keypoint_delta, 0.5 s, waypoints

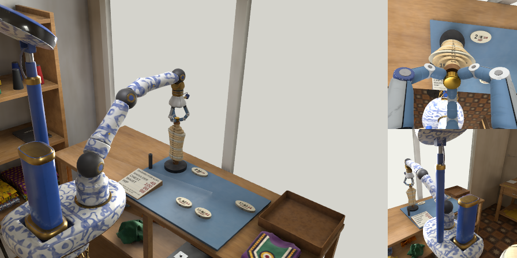R -55 807 1799, 0 100 0, 44 0 -90, 23, tips 0 -20 132, 17 9 132, -17 9 132. Base. Camera 1960, 2 43 90, 100 -4 0

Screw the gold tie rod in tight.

R499499500531500487470501514t500505498i491496495m507495495 B500500500
